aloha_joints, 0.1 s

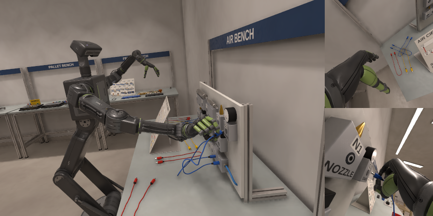R joints 64 41 -76 46 143 75 -58, 668 -595 267, 52 -80 -30, 3 -33 94, 2, tips 18 34 106, 18 57 108, 7 45 63, -10 43 56, -22 42 51. L joints 106 86 -68 104 90 -91 18, 405 448 412, -1 -1 -100, -100 1 1, 96, tips 15 12 123, 21 -106 124, 4 -106 125, -13 -107 122, -28 -104 102. Torso joints 456. Base. Camera 489 -1225 554, -1 97 -25, 99 -2 -11
[1.858, 1.508, -1.195, 1.822, 1.562, -1.596, 0.309, 1.00, 0.015, 0.012, 0.123, 0.021, -0.106, 0.124, 0.004, -0.106, 0.125, -0.013, -0.107, 0.122, -0.028, -0.104, 0.102, 1.121, 0.721, -1.330, 0.811, 2.496, 1.306, -1.012, 0.02, 0.018, 0.034, 0.106, 0.018, 0.057, 0.108, 0.007, 0.045, 0.063, -0.010, 0.043, 0.056, -0.022, 0.042, 0.051, 0.456, 0.000, 0.000, 0.000]

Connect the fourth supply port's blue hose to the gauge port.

[1.858, 1.508, -1.195, 1.822, 1.562, -1.596, 0.309, 1.00, 0.015, 0.012, 0.123, 0.021, -0.106, 0.124, 0.004, -0.106, 0.125, -0.013, -0.107, 0.122, -0.028, -0.104, 0.102, 1.121, 0.710, -1.330, 0.794, 2.492, 1.303, -1.006, 0.00, 0.018, 0.040, 0.102, 0.019, 0.051, 0.105, 0.007, 0.045, 0.063, -0.010, 0.044, 0.055, -0.022, 0.042, 0.051, 0.456, 0.000, 0.000, 0.000]
